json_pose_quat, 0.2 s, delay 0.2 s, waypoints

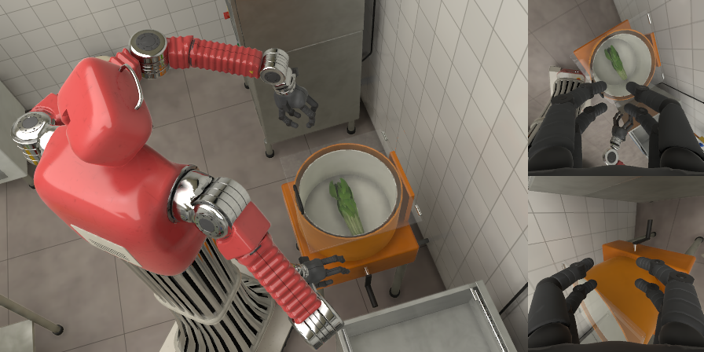R 195 -417 820, 52 -49 -70, -45 54 -71, 59, tips 19 -39 146, 18 37 146, -18 37 146, -18 -38 146. L 495 -198 1139, 5 -26 -96, 18 -95 26, 26, tips 18 21 147, 18 -21 146, -18 -21 146, -18 21 146. Camera -327 -649 2479, 39 31 -87, 43 -90 -13
{"right": {"position": [0.195, -0.417, 0.820], "rotation": [0.168, -0.330, 0.861, -0.349], "gripper": 0.059, "thumb": [0.019, -0.039, 0.146], "index": [0.018, 0.037, 0.146], "middle": [-0.018, 0.037, 0.146], "ring": [-0.018, -0.038, 0.146]}, "left": {"position": [0.495, -0.198, 1.139], "rotation": [0.133, 0.987, 0.092, 0.013], "gripper": 0.026, "thumb": [0.018, 0.021, 0.147], "index": [0.018, -0.021, 0.146], "middle": [-0.018, -0.021, 0.146], "ring": [-0.018, 0.021, 0.146]}}

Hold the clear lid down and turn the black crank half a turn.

{"right": {"position": [0.201, -0.425, 0.819], "rotation": [0.167, -0.331, 0.861, -0.349], "thumb": [0.019, -0.037, 0.146], "index": [0.018, 0.036, 0.146], "middle": [-0.018, 0.038, 0.146], "ring": [-0.018, -0.039, 0.146]}, "left": {"rotation": [0.134, 0.987, 0.093, 0.015], "thumb": [0.018, 0.022, 0.147]}}
